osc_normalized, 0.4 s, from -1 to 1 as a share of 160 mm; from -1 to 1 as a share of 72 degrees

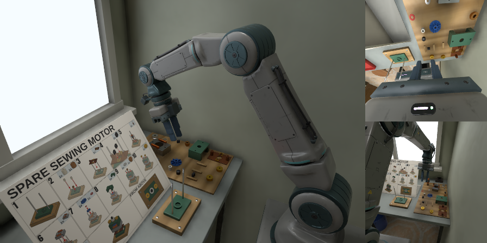R 504 -135 168, -41 5 -91, -12 -99 0, 24. Base. Camera 173 511 626, 37 -79 -48, -90 -43 1

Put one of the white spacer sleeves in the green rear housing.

[0.155, 0.002, -0.220, 0.009, 0.071, -0.020, 0.57, 0.000, 0.000, 0.000]
